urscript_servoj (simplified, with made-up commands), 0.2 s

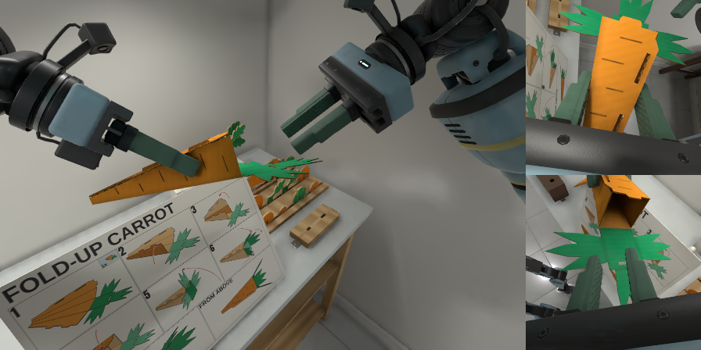R joints 103 23 -41 90 -69 92 -43, 485 -30 1200, -18 77 -61, 93 34 16, 26. L joints 108 52 -53 119 -73 70 24, 449 114 1178, 22 -73 -64, -75 -55 37, 45. Torso joints 427. Base. Camera 191 3 1351, 81 3 -59, 4 -100 0
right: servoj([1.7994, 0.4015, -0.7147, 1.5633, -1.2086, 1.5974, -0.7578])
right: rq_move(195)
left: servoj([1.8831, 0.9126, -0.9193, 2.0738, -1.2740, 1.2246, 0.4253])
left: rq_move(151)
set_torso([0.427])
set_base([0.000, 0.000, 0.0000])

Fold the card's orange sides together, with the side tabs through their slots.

right: servoj([1.7526, 0.4604, -0.6581, 1.5665, -1.2019, 1.5970, -0.9071])
right: rq_move(188)
left: servoj([1.8693, 0.8909, -0.9205, 2.0294, -1.2013, 1.2316, 0.4992])
left: rq_move(173)
set_base([0.000, 0.000, 0.0001])
